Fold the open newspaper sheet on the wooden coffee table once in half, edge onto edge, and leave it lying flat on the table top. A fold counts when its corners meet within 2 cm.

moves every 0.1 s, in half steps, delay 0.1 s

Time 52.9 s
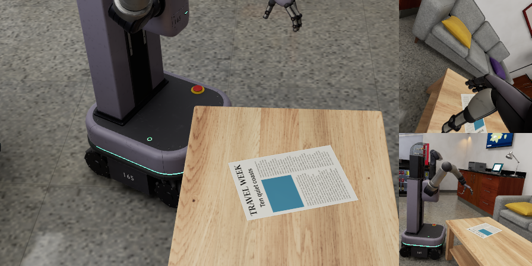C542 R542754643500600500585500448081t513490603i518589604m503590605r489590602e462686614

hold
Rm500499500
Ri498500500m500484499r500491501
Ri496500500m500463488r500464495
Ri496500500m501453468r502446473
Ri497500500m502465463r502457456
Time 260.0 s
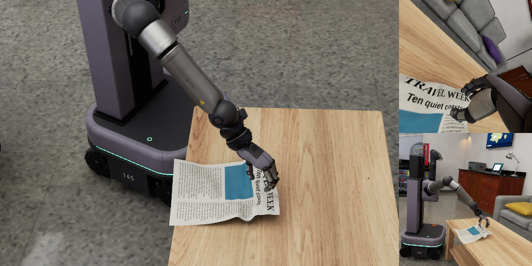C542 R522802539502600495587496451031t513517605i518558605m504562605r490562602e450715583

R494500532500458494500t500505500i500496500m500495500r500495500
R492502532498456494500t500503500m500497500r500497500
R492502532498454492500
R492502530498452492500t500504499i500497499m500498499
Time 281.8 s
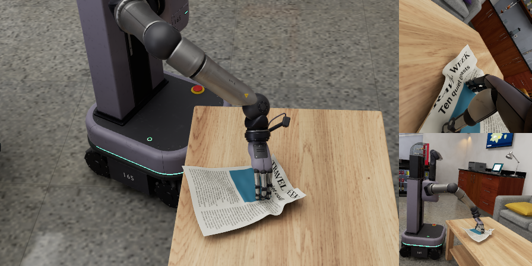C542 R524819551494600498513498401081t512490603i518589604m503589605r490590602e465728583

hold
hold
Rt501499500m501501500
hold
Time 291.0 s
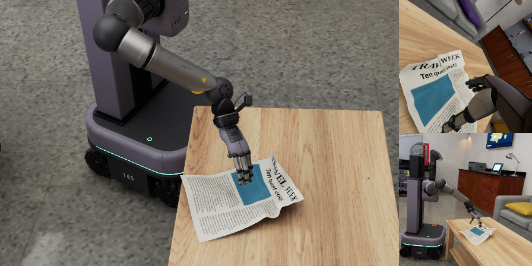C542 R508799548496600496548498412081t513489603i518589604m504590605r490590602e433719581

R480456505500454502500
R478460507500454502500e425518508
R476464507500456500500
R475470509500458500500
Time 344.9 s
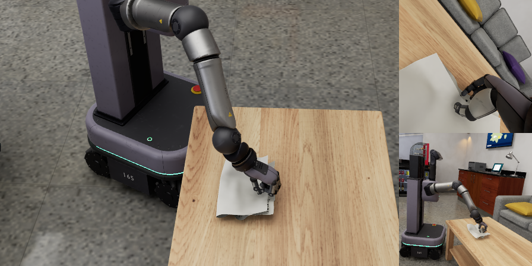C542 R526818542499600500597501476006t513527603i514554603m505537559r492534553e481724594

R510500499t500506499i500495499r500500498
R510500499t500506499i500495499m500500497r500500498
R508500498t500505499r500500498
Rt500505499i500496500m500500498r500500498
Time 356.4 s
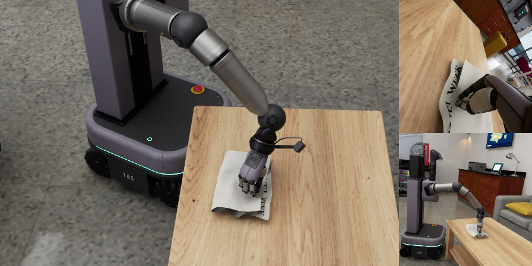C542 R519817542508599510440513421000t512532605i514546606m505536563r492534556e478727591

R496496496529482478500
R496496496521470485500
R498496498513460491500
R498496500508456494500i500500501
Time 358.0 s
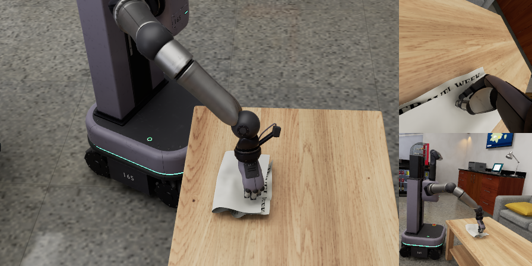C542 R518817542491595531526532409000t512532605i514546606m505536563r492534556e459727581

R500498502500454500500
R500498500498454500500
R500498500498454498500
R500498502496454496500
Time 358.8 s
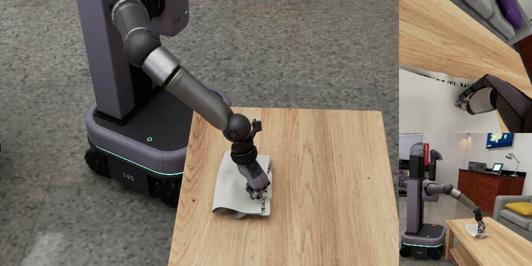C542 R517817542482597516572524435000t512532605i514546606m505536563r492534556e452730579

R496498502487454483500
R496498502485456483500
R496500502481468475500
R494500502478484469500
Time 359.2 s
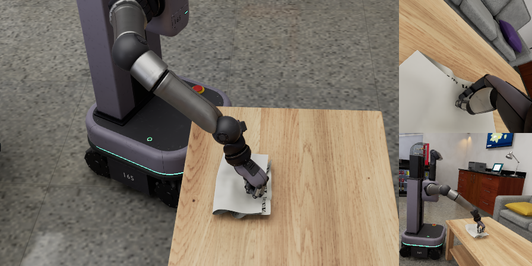C542 R517817541489599506586513450000t513532605i514546606m505536563r492534556e444732577

R492502504480494465500
R493504512484496465500
R497504516486494463500
R497504514484490463500
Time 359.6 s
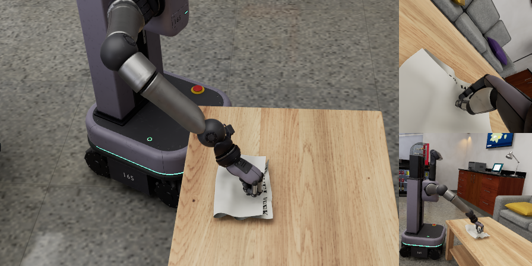C542 R517818542509600495588490453000t512532605i514546606m505536563r492534556e436733577

R494500506484490467500
R492498498487494479500
hold
Rt501498500
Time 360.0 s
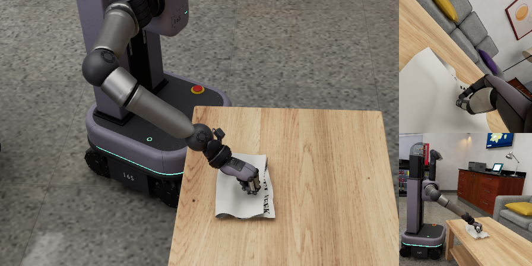C542 R516818542523597489587474458000t513533604i514546606m505536563r492534556e426742577

hold
hold
R500494500498490496500
R500488500496482492500
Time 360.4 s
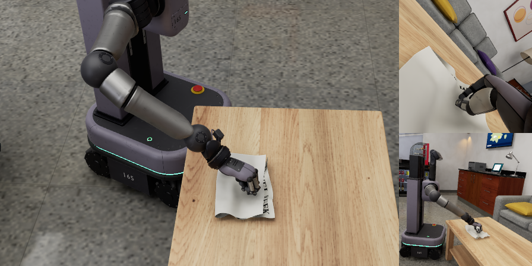C542 R516818542524596489587474459000t513532604i514546606m505536563r492534556e425743577

R500480502496474492500
R500474502496472494500
R500468502498472496500
R498466500498474498500
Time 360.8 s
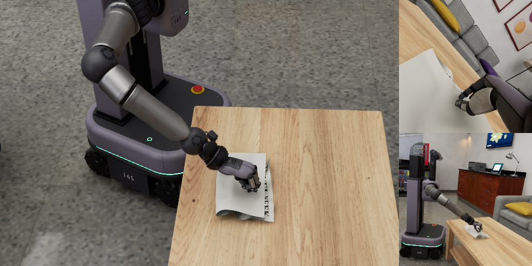C542 R517814543529595491591469473000t513532604i514546606m505536563r492534556e427737577

R498466500500478500500
R498466500500480504500t499500500
R500472500502488506500
R500478500
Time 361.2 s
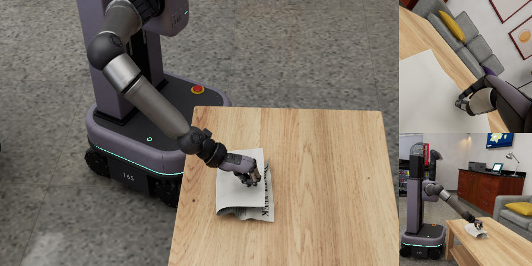C542 R516809543529595495594470484000t513532604i514546606m505536563r492534556e432728578

R500488500500498504500
hold
hold
hold
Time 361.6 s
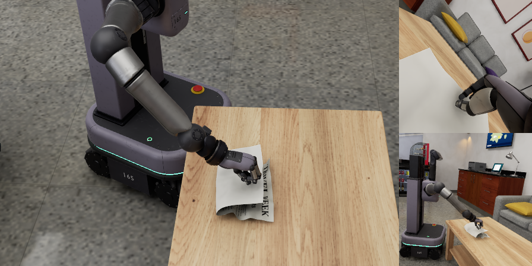C542 R516808542528596495595472485000t512532604i514546606m505536563r492534556e434726578

R502492500500500502500
R502488498
R508486496502504502500
R512488493502508500500
R517492491500512500500
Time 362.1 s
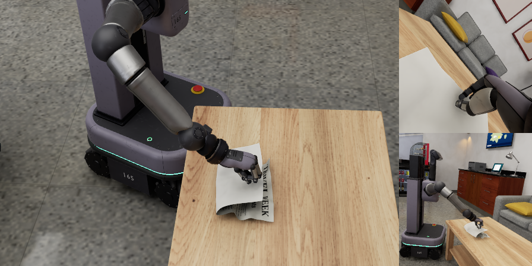C542 R517806542527596495595473484000t512532604i514546606m505536563r492534556e435724579

R519496489500516500500
R519500489500516500500
R519504489500512500500
R512508493500508500500
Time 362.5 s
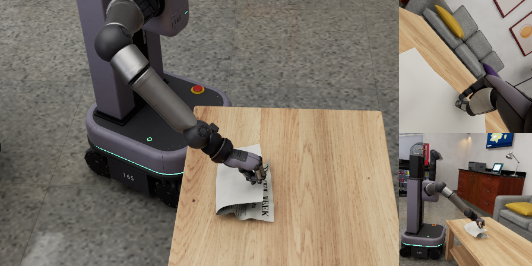C542 R520806540526596494593473476000t512532604i514546606m505536563r492534556e437725578

R508508496
R504506498
R502502500498502500500
hold
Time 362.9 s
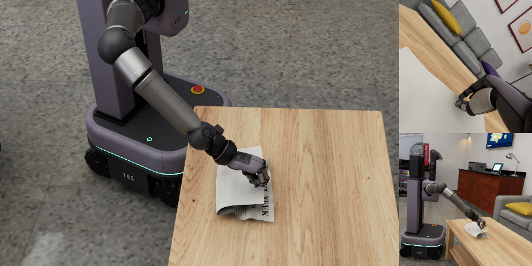C542 R521807539526596493593473473000t512532604i514546606m505536563r492534556e438727578

hold
hold
R500498500
R500494502500498502500
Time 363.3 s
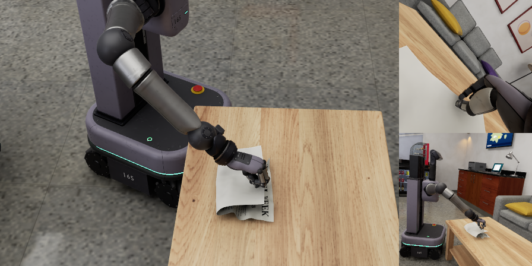C542 R521808539526596492592473473000t512532604i514546606m505536563r492534556e437727578

R498486506500496508500
R491476510499490514500
R485466515499486522500
R477464519498484526500
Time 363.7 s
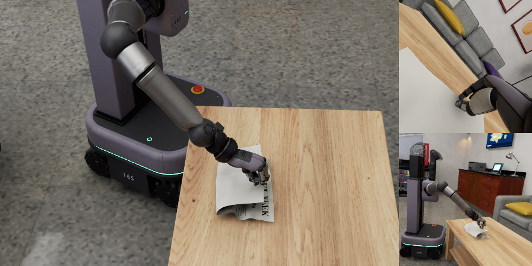C542 R520805540520598493595478477000t512532604i514546606m505536563r492534556e442720580

R471464520498484528500
R471470520499488524500
R475478519499490520500
R481486515499492514500
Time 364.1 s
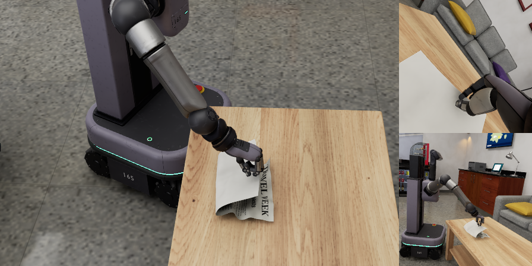C542 R515800544507599493599492485000t512532604i514546606m505536563r492534556e449709586

hold
hold
hold
hold
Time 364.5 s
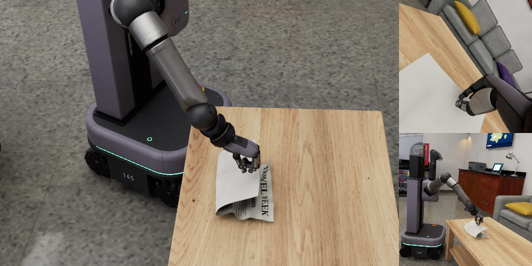C542 R514799544504600493599495487000t512532604i514546606m505536563r492534556e450707587

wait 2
Ri500501500
Rt500492502i499512501m499501505r500500501
Rt499473502i499534499m498511521r499501513
Rt500456496i502549492m498543534r498525537
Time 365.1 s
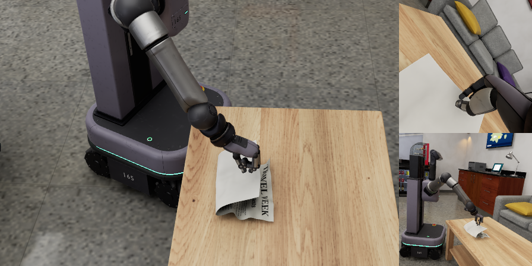C542 R514799544504600493599495487005t512527605i513553607m505537566r492533557e450707587

Rt499452488i501546486m498562525r497557538
Rt500464485i505531485m500559507r499570518
Rt500478487
Rt501490492i503507495m501514495r501523492
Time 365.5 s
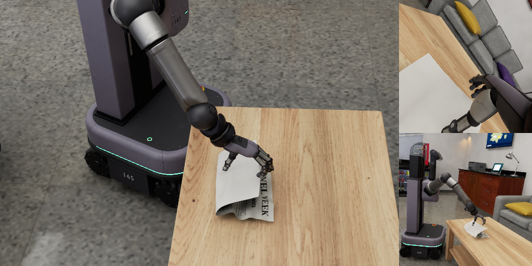C542 R514799544504600493599495487081t512476595i516605593m503600596r489593597e450707587

Rm500507496r500511494
R500500502t501498498i500502499r500507496
R502508502502502504500
R506518502503502510500
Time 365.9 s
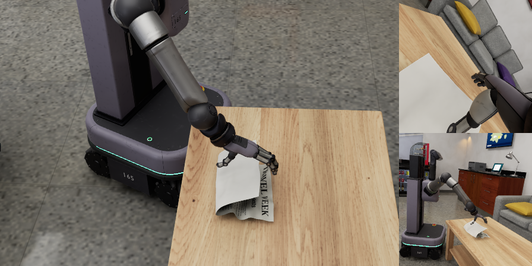C542 R514800545504600493599495487081t513469590i518610590m503610591r490610588e450708587

R510532505503504518500m500501500
R512544505505504522500
R512554507504506526500
R510556505506506526500
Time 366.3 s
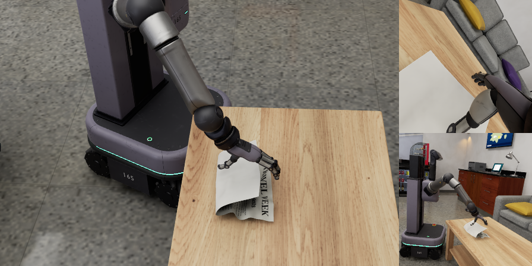C542 R515805545494600496599505485081t513469589i517610590m503611591r490611588e461710589

R508554506506504526500
R504546504505504522500
R502536504503502518500
R500524502501502512500
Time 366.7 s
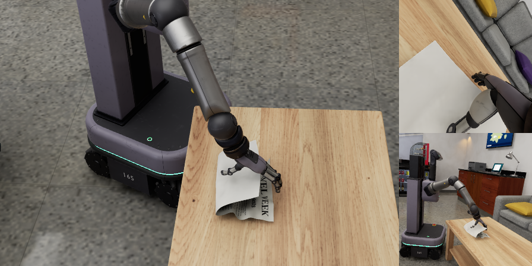C542 R516814546480598500597520483081t513469589i517610590m503611591r490611588e472715592

R500514502502502508500
hold
hold
hold
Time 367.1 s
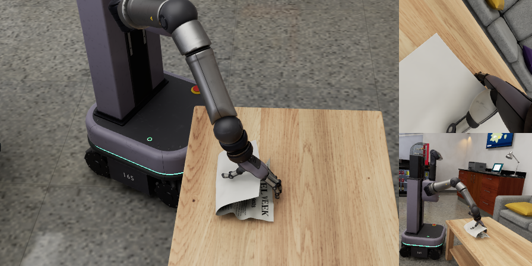C542 R516817546475597501595524482081t513469589i517610590m503611591r490611588e475717593

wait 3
R496498502498500496500
R490500503496498494500
R486504505497498488500
R486506505497498486500
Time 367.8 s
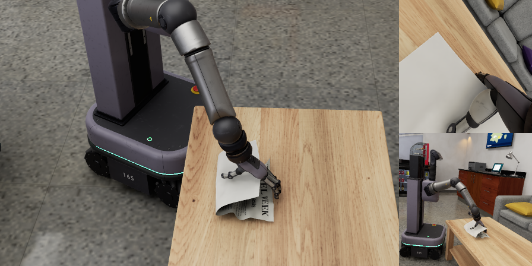C542 R515817546477597500596522482081t513469589i517610590m503611591r490611588e472716591

R490508503497500484500
R494508504497500484500
R498504502497500488500
hold
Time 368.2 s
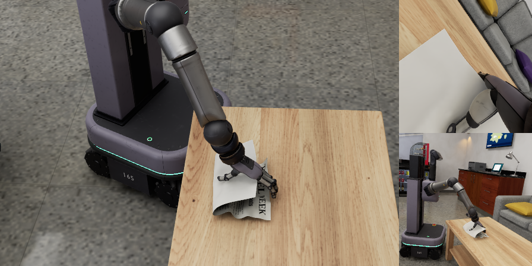C542 R513819546486599498598513482081t513469589i517610590m503611591r490611588e464717587

hold
hold
hold
Ri500498502m500499501r500499501
R506500500500500498500t500507506i500489508m500491507r500491507
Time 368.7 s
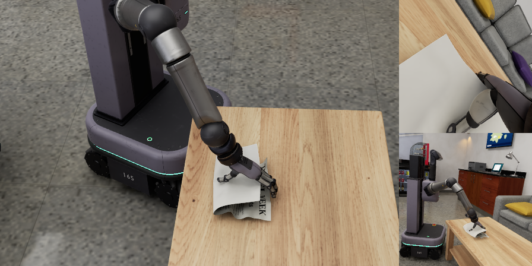C542 R513819546488599497598511482081t513469589i517610590m503611591r490611588e463717586

R512500499500502496500t500511509i500487509m500488509r500488509
R514498499500502494500t500511508i500493505m500489508r500490508
R512496499498500494500i500496503m500495504r500495504
R510498499498500496500t500500501i500499501m500500499r500495503e500504498
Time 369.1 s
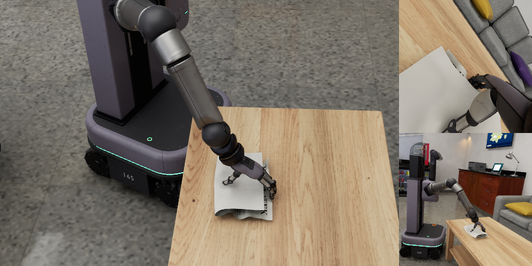C542 R516818546491600497598508482081t513480598i517599599m504599600r490599598e462718585

R510498499498500496500t500498498i500495502m500499500r500494503e504502500
Rt500502500i500492503m500496501r500494503e504502500
R506496500500500496500t500505501i500492503m500495502
R504496500500500496500t500506503i500494503m500495503r500497502
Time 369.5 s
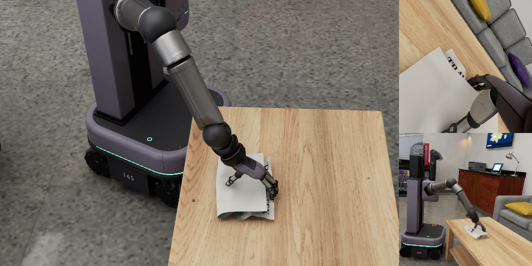C542 R517818546493600497598507482081t513482598i517592601m504596600r490593601e462718585

R502498500500500496500t500505502i500496502m500496502r500497502
Rt500505502i500496502m500496502r500496501
Rt500502501m500497502r500496500
Rt500499500r500496500
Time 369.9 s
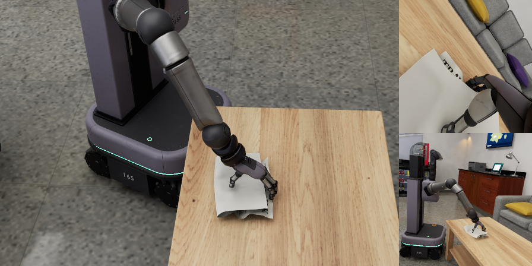C542 R517818546495600497598505482081t513487601i517588604m504591603r490588602e461719585

Rt500499500i500496502m500496502r500495500
Rt500501501i500497502r500495500
Rt500501500i500498501
Rm500497501r500497500
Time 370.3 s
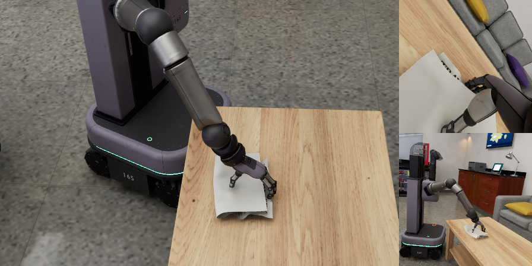C542 R517818546495600497598504482081t513487601i517586605m504589605r490583602e461719584

hold
Rt500499500
hold
Rm500499500
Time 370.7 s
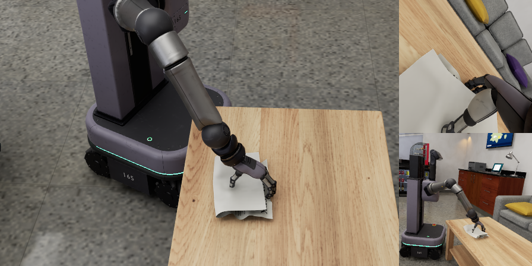C542 R517818546495600497598504482081t513486601i517585605m504588605r490581602e461719584

hold
hold
hold
R498490502
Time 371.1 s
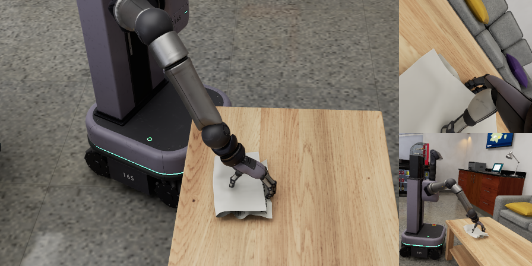C542 R517818546495600497598504482081t513486601i517586605m504589605r490581602e461719584

R498476502t500497499i500504498m500503499r500506499
R500456502t499494498i500511495m500509496r500515496
R500440502t499492496i500515492m500513493r500518494
R502426502498500500500t502494496r500514494
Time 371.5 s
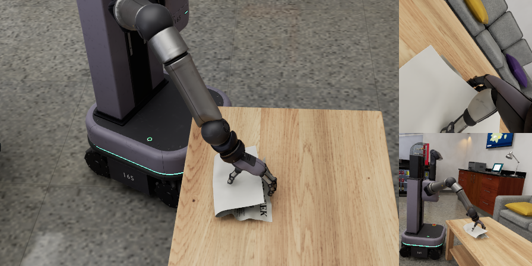C542 R517813546495600497598505482081t512480599i517595601m504596601r490594599e461714586

R500416502t500497497
R500414502
R500418500
R500434500
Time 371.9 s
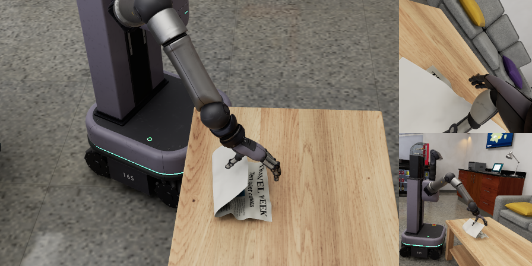C542 R517800546495600496598504482081t513478596i517601597m504601598r490602595e461705592

R500452502
R498472502
R500484502
hold
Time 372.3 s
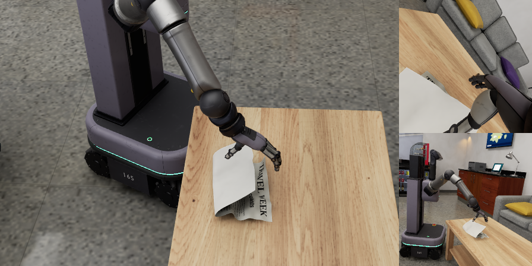C542 R517794546495600496598504482081t512478596i517601597m504601598r490602595e461702594

hold
hold
hold
hold
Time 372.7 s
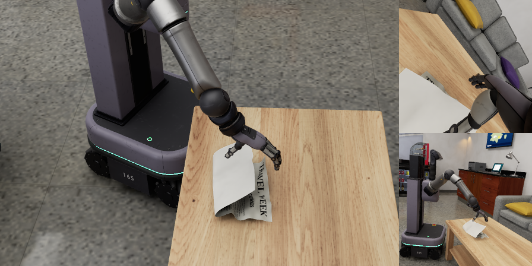C542 R517793546495600496598504482081t512478596i517601597m504601598r490602595e461702595

Rt500501501i499499501m500494502r500499500
Rt501504504i498495504m499469501r499485503
Rt501508506i497491506m500445485r500448495
Rt502510506i497489506m502446468r501437473
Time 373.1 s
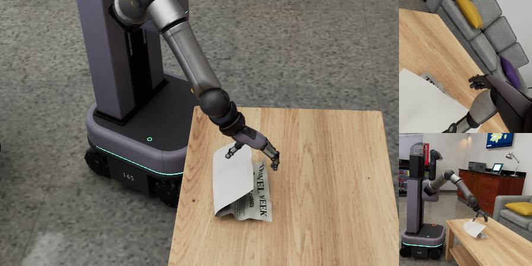C542 R517793546495600496598505482081t513481600i515597600m502569598r489580598e461702595

Rt499508504i497492504m503468468r502453459
Rt499505502r502481469
hold
Rm500499495r501499494
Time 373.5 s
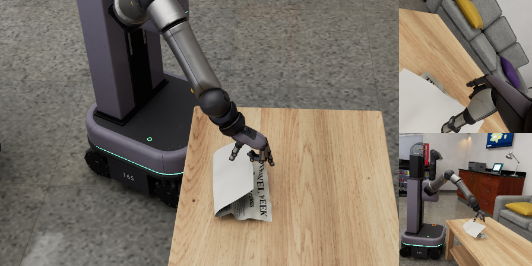C542 R517793546495600496598505482061t513489603i513587604m505537566r492533560e461702595

R500498504500502500500t500504501i500496501r500501496
R499498514496508496500t500511501i500495501r500501497
R496496528492516494500t500508501i500495500
R495494544489528489500t500506500i500499499
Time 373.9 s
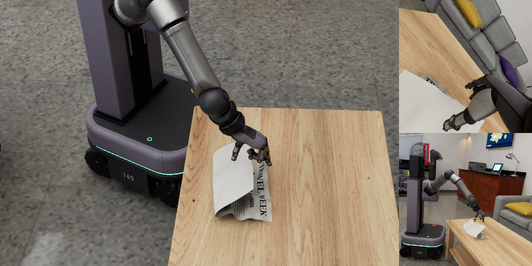C542 R517793547496600495598503478048t513498604i513579607m505537562r492534556e459700595

R495494558487534487500i500501499
R492494566485540485500i500503498
R492496568485542485500i500503498e394522466
R492496566483542485500i500503498
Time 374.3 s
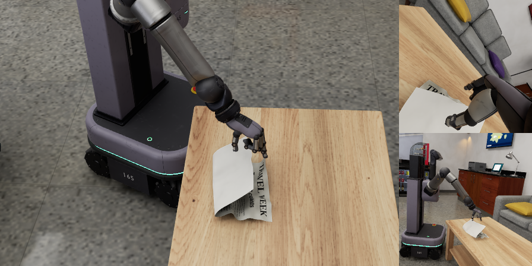C542 R516793557502599487591492458045t513500604i513577607m505537562r492534556e445699593

R494496562483542485500t500502501i500506499
R495494558483542485500t500507501i500502500m500500499r500500499
R495494554483542483500t499500500i500503498m500499500r500499500
R495498552483544483500t500498500i500501499m500499500
